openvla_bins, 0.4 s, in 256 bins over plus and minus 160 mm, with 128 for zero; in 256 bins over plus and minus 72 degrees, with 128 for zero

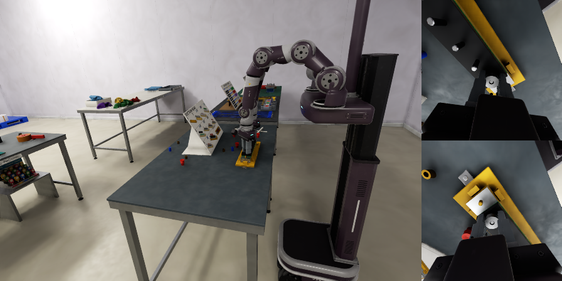R 259 -16 1373, 8 93 36, 71 20 -68, 24. L 200 55 1206, 7 93 37, 43 31 -85, 24. Base. Camera 569, -7 -93 -36

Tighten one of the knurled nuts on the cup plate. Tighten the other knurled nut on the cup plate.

127 127 128 129 142 134 109 128 128 128 129 141 133 108 128 128 128
